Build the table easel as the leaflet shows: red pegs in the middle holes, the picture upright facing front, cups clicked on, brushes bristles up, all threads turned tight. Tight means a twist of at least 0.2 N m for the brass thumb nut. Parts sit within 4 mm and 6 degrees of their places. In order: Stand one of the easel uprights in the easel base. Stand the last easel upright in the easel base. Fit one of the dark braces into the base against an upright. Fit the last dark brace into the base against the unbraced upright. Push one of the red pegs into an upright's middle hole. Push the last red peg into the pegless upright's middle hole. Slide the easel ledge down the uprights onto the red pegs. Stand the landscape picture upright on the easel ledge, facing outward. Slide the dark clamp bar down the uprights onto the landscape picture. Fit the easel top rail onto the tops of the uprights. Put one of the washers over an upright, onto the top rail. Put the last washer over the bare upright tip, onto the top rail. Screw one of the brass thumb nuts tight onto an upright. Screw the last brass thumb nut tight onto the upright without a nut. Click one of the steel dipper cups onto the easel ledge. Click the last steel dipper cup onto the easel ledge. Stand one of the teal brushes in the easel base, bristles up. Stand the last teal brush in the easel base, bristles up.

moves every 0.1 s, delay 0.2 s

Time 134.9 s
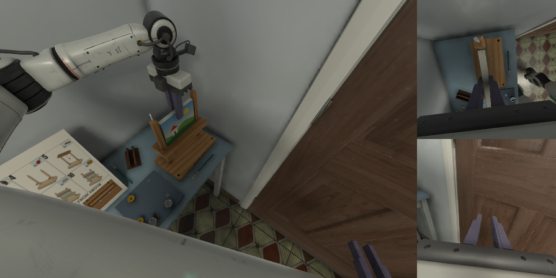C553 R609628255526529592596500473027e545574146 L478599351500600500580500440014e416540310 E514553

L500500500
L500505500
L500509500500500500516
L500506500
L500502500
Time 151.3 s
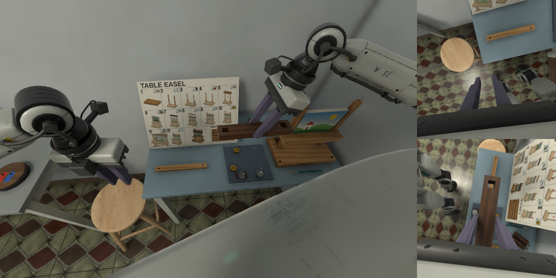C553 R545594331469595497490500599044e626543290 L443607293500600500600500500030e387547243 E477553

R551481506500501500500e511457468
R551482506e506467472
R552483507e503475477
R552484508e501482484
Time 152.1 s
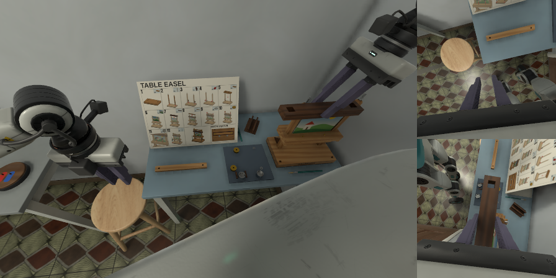C553 R591577336469595497491500600044e635513266 L443606293500600500600500500030e387547243 E477553

R532491518
R518497512
hold
R500500500
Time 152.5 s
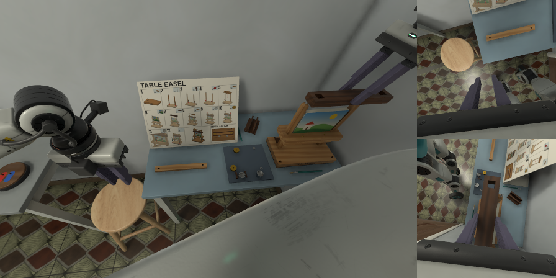C553 R610571343468595498492500600044e635515270 L443606293500600500600500500030e387547243 E477553

hold
R499500501
R498501508
R498502516
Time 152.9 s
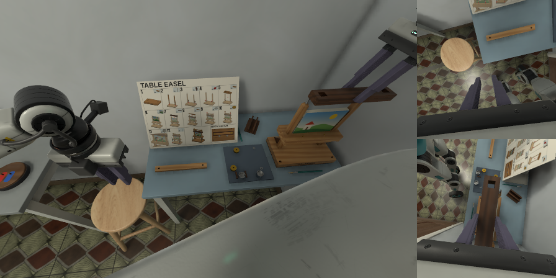C553 R611571344469595498492500600044e635516271 L443606293500600500600500500030e387547243 E477553

R498503519
R498505517
R499509510
R500513503
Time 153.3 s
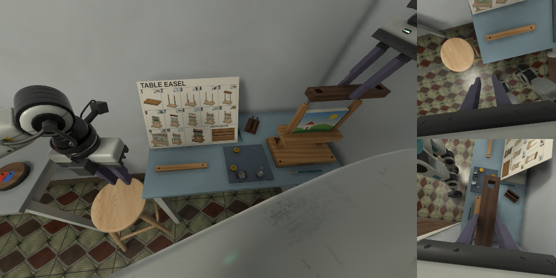C553 R610572349469595497491500600044e633524278 L443606293500600500600500500030e387547243 E477553

R500515500
R500515500
R500516500
R500515500
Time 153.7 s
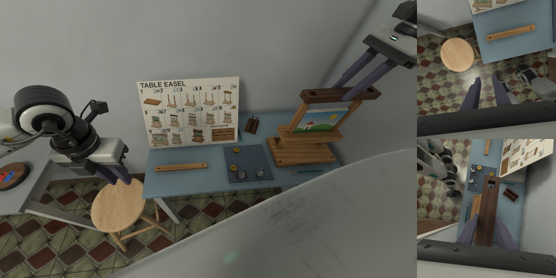C553 R610578352469595498492500600044e633528280 L443606293500600500600500500030e387547243 E477553

R500509500
hold
hold
hold
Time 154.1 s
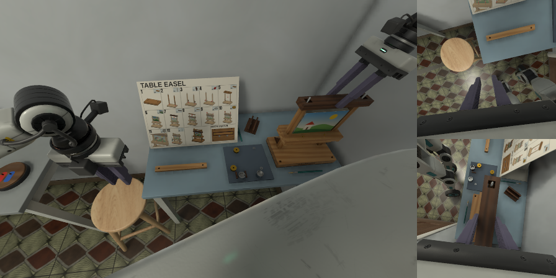C553 R610584352469595498492500600044e633526279 L443606293500600500600500500030e387547243 E477553

R500511500
R501521501
R500520501
R500513500
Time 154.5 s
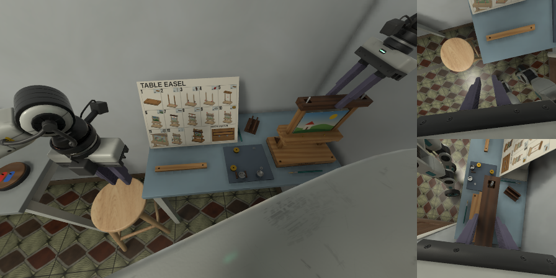C553 R610586352470595498492500600044e633525279 L443606293500600500600500500030e387547243 E477553

R500510500
R500508500500500500517
R500505500
hold
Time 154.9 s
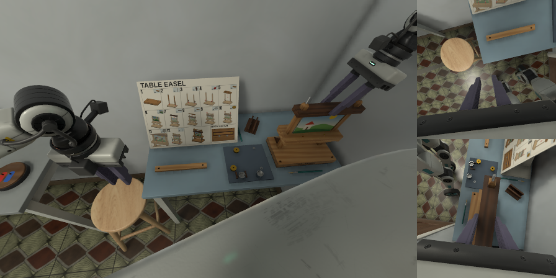C553 R610593352469595498492500600044e633526279 L443606293500600500600500500030e387547243 E477553

hold
hold
hold
hold
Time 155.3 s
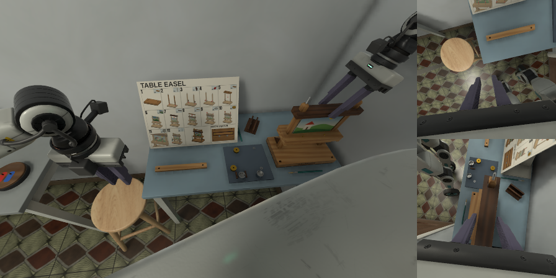C553 R610594352469595498492500600061e633526279 L443606293500600500600500500030e387547243 E477553

hold
R500487500
R498474500
R487467497500500499500
R474467494500500498496
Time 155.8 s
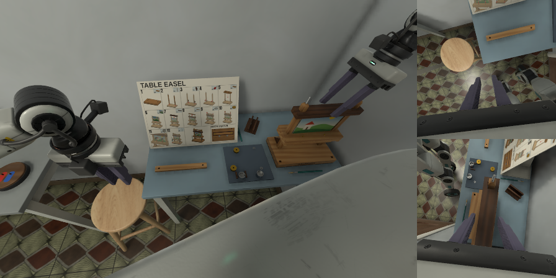C553 R610590352469595498492500600061e633526279 L443606293500600500600500500030e387547243 E477553

R462472493
R453481491500500499493
R449489490
R448494490499500500500
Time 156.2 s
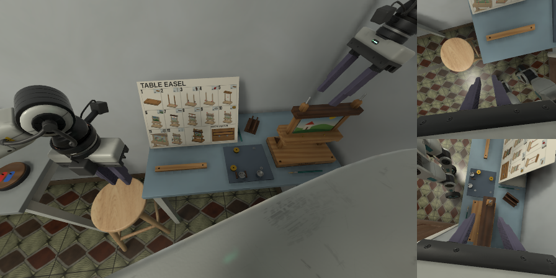C553 R597577350472596498492500600061e633526279 L443606293500600500600500500030e388547243 E477553

R448499491499500500496
R448504491500500500494
R448508490500500500500e484519520
R449511490500500500497e482517520
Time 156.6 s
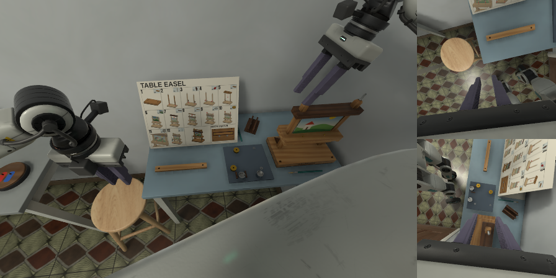C553 R574575345473596498492500600048e629538287 L443606293500600500600500500030e387547243 E477553

R449515490500500500500e480515521
R450519491e479513520
R452521491500500500500e477515519
R453523491
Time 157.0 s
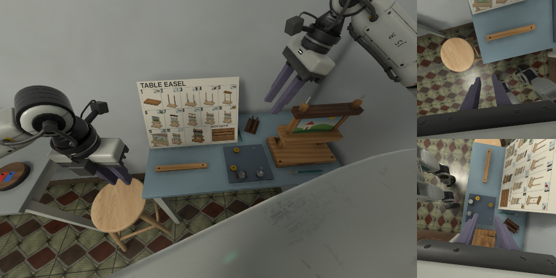C553 R551581341475597498492500600045e620547296 L443606293500600500600500500030e387547243 E477553

R454526491500500500500
R456528491500500500497
R457530492500500500500
R458532492
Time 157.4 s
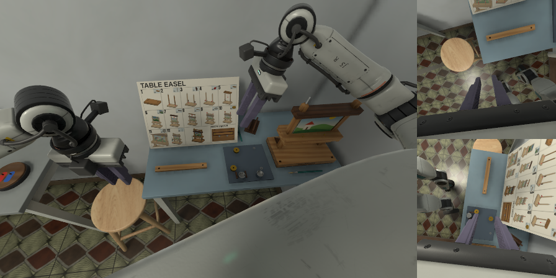C553 R530592337476597498492500600045e609555305 L443606293500600500600500500030e388547243 E477553

R459533492501500499497
R461535493
R462536493
R463537493500500500500
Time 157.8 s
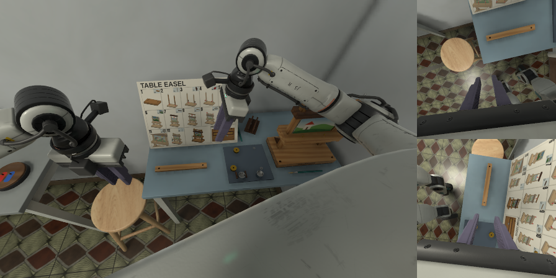C553 R511607334477597498492500600042e595564310 L443606293500600500600500500030e387547243 E477553

R465539493
R466541493
R468542494501501500500
R471542495501501499500
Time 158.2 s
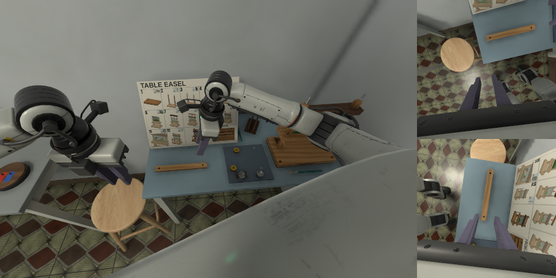C553 R495624331478597498492501600042e582573310 L443606293500600500600500500030e388547243 E477553

R477540496
R484535498
R493521499500500500500
hold
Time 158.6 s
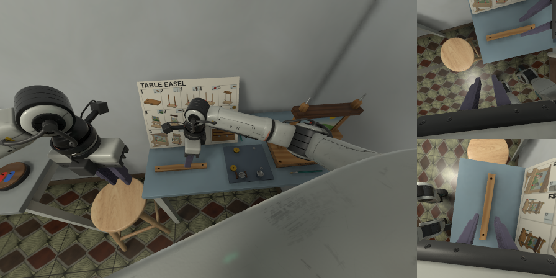C553 R483642328479598498493500600042e570580308 L443606293500600500600500500030e388547243 E477553

R500500500501500500500
hold
hold
R501509501
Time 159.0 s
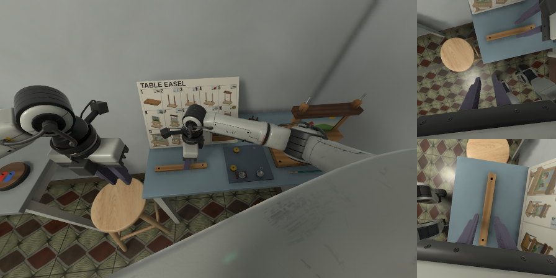C553 R482645328479598499493500600042e567581307 L443606293500600500600500500030e387547243 E477553

R501518501
R500520500
R499517500
R500511500
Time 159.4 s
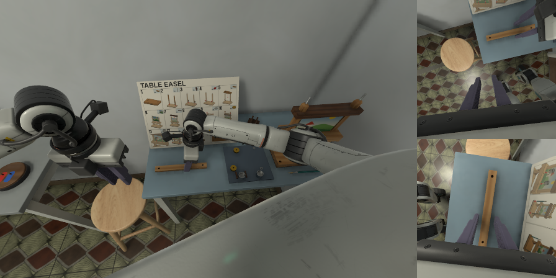C553 R482650329480598499493500600042e567582306 L443606293500600500600500500030e387547243 E477553

hold
hold
R500499500500500500460
hold
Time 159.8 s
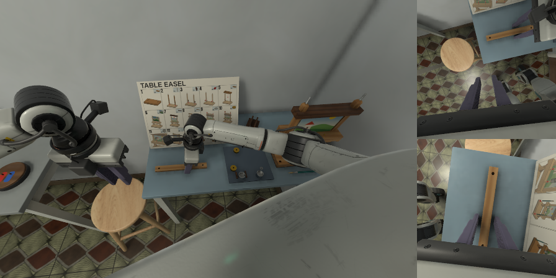C553 R482654329479598499493500600042e567583305 L443606293500600500600500500030e387547243 E477553

hold
hold
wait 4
R500487500e501499501
R502472499e504496504
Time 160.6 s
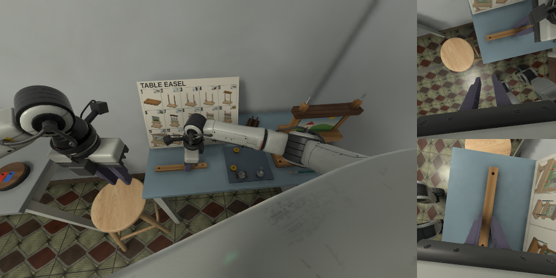C553 R482654329480598499493500600023e567583305 L443606293500600500600500500030e387547243 E477553

R509462497
R517457494
R526457494
R533460494
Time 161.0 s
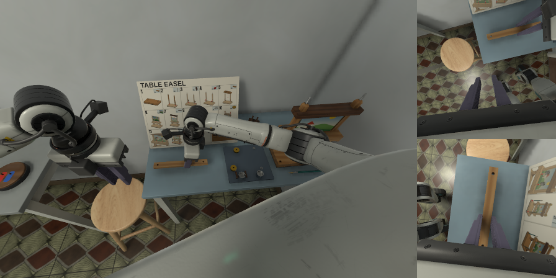C553 R484643328479598499493499600023e569581306 L443606293500600500600500500030e388547243 E477553

R538464495
R541467497
R543470499
R545471500
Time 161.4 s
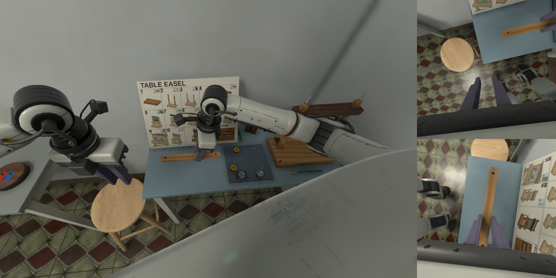C553 R495627326479598500493499600023e583575308 L443606293500600500600500500030e387547243 E477553

R546473501
R546475502
R547476503
R548476505
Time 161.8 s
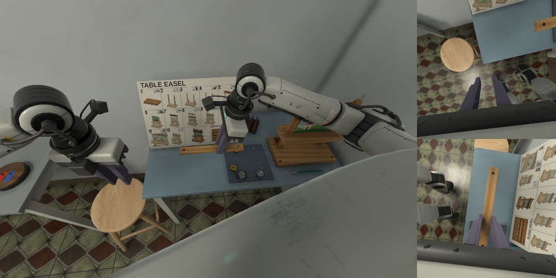C553 R517612325479598499493499600023e601566305 L443606293500600500600500500030e387547243 E477553

R548477506499499500500
R548479506
R548480507
R548480507
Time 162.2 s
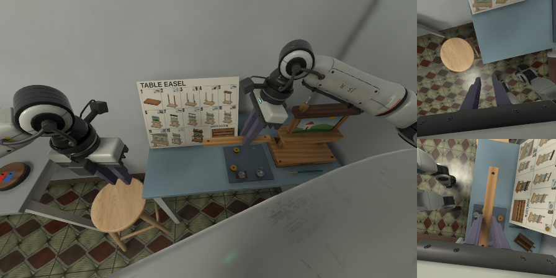C553 R538601327479598499492500600023e618553297 L443606293500600500600500500030e387547243 E477553

R548480508
R549481509
R549482509
R548482509
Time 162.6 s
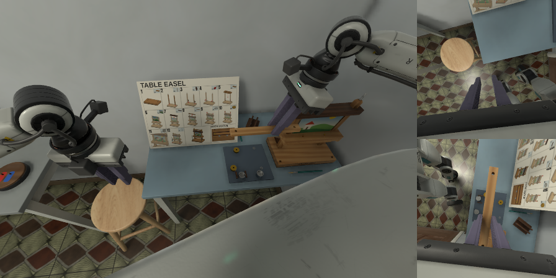C553 R557594330479598498492500600023e631534283 L443606293500600500600500500030e387547243 E477553

R548482510500500499500
R549483511
R549485512
R549485513
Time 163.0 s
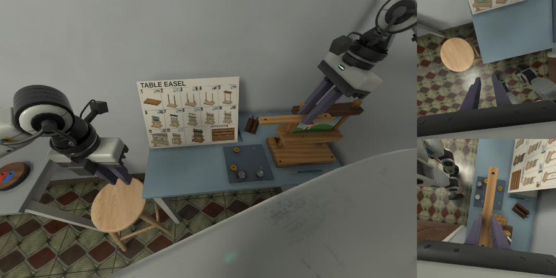C553 R581584334479598498492500600023e635517271 L443606293500600500600500500030e387547243 E477553

R549485514
R547485515
R541488517
R532491518
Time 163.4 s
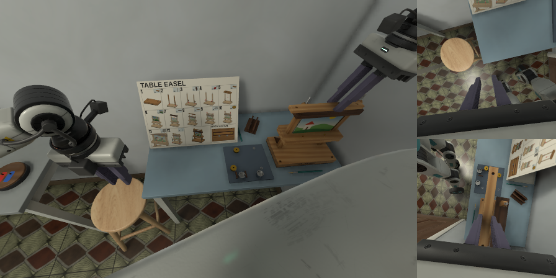C553 R603577340479598498492500600023e635514268 L443606293500600500600500500030e387547243 E477553

R518496511
R505500504
hold
R499500500
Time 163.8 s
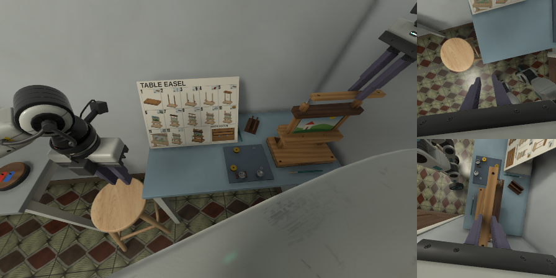C553 R617573346479598498492500600023e634518273 L443606293500600500600500500030e387547243 E477553

R500500501
R499501507
R499502513
R499504515500499500500
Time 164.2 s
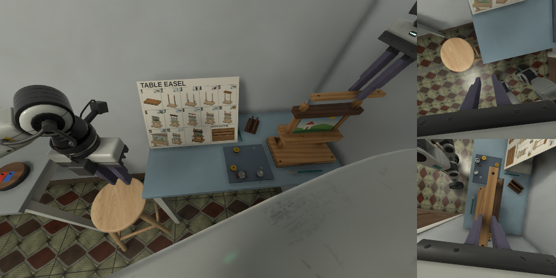C553 R617573346480598498492500600023e634519273 L443606293500600500600500500030e387547243 E477553

R499504514
R500505509
R500506503
R500506500
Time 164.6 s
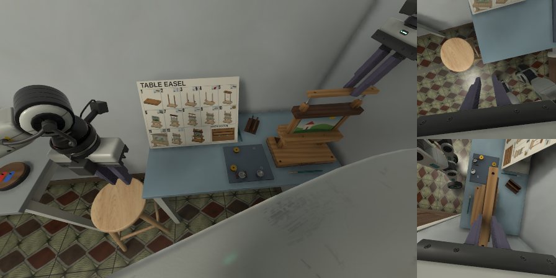C553 R617574352479598498491500600023e632531282 L443606293500600500600500500030e387547243 E477553

R500506500
R500504500
hold
hold
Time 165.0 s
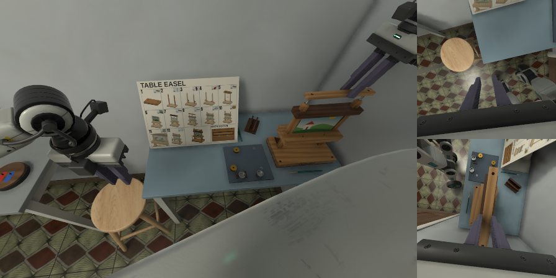C553 R617577353480598498491500600023e632532282 L443606293500600500600500500030e387547243 E477553

R500505500
R500510500
R500512500
R500511500500500501517
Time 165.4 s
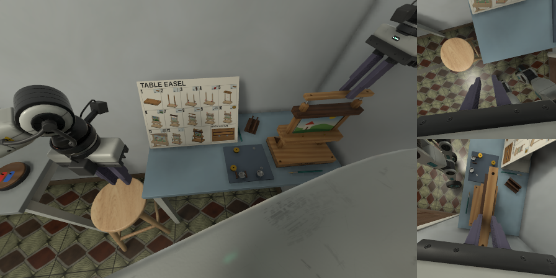C553 R617578353480598498491500600023e632530281 L443606293500600500600500500030e387547243 E477553

R500507500
hold
hold
hold
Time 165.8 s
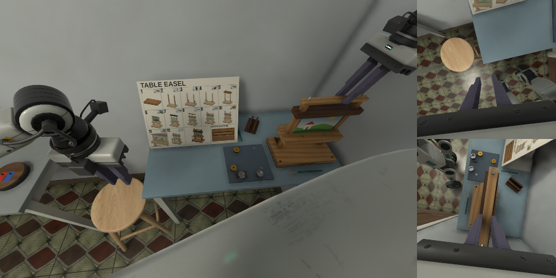C553 R617583353479598498491500600023e633528280 L443606293500600500600500500030e387547243 E477553

hold
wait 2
R500487499501499499500
R499476496501497499497
R496478486501491498500
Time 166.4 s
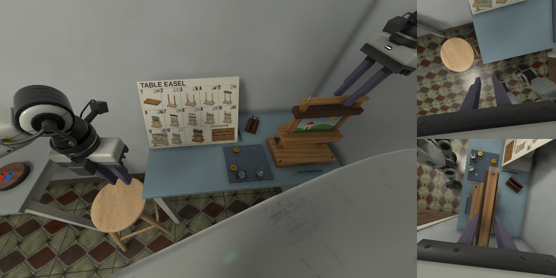C553 R617583353479598498491500600040e633528280 L443606293500600500600500500030e387547243 E477553

R491488474501485496500
R485499463502484496500
R479509456502485497485
R474518456501486498500
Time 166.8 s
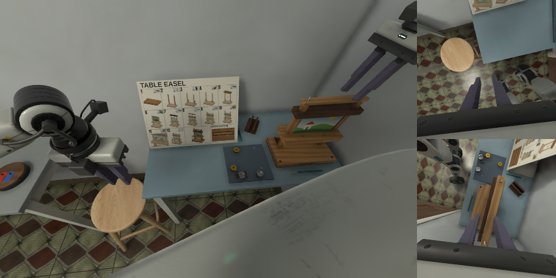C553 R615575347484599497478499597037e634518274 L443606293500600500600500500030e387547243 E477553

R469523461501487498497
R466526467501487498500
R464528472501487498500
R462530479501487497500
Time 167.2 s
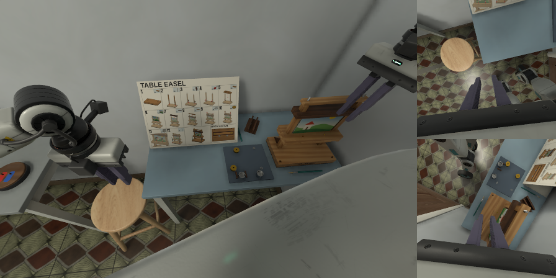C553 R604582329490599498457498590019e634505260 L443606293500600500600500500030e387547243 E477553

R461533485501487497500
R461535492501487498500
R462537499501488498500
R465539505502488498500
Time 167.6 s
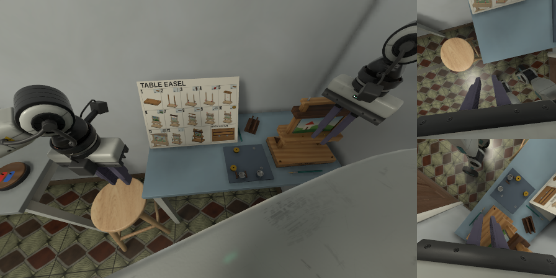C553 R587595319495600498439499580019e635507263 L443606293500600500600500500030e388547243 E477553

R469542510502489498500
R474545512501493498500
R478547512501497499500
R484549510
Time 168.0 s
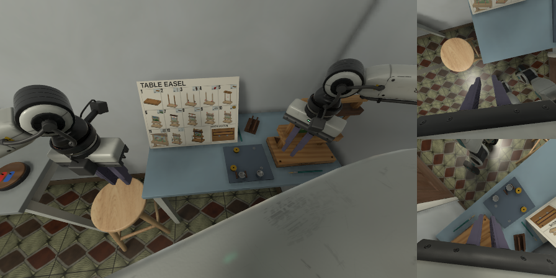C553 R571613321499600499426500567019e633529280 L443606293500600500600500500030e387547243 E477553

R489551508
R494548506
R498542503
R499525502
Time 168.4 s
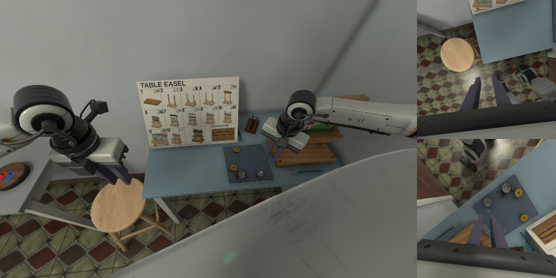C553 R564635325500600500424500565019e626551287 L443606293500600500600500500030e387547243 E477553

R500508500
hold
R501499500500499500500
hold
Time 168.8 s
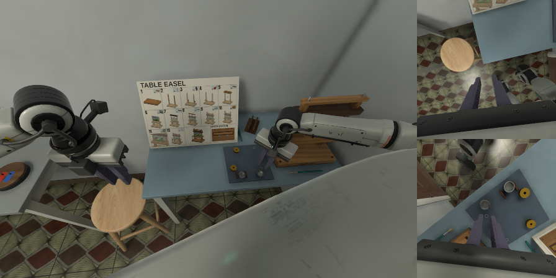C553 R563647326500600500424500565019e624558287 L443606293500600500600500500030e387547243 E477553

R500500501
hold
R499506500
R499513500
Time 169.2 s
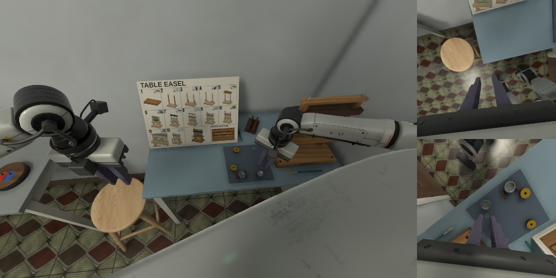C553 R563647326500600500424500564019e624557287 L443606293500600500600500500030e387547243 E477553

R500516500
R500514500
R500509500
hold
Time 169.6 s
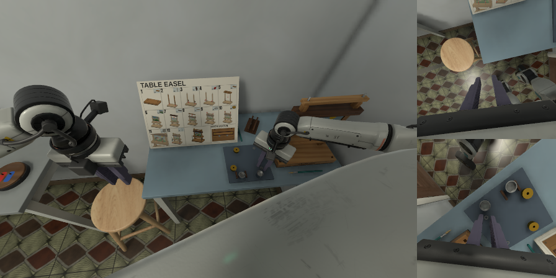C553 R563651326500600500423500564019e623560287 L443606293500600500600500500030e387547243 E477553

hold
R500502499500500500497
hold
hold
hold
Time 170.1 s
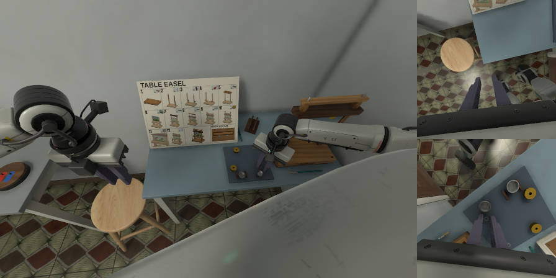C553 R563653326500600500423500564019e622561287 L443606293500600500600500500030e388547243 E477553

R500502500500500500497
hold
R500502500500500500497
hold
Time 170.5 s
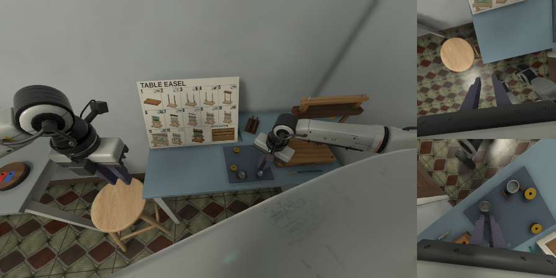C553 R563653326500600500423500564013e622561287 L443606293500600500600500500030e388547243 E477553

hold
R500501500
R500500500
R500500500500500500496
R500500500500500500509
hold
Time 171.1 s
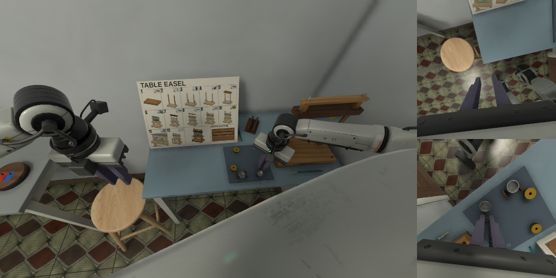C553 R563653326500600500423500564011e622561287 L443606293500600500600500500030e387547243 E477553

hold
hold
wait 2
R500487500500500500505
R501472499500501500500
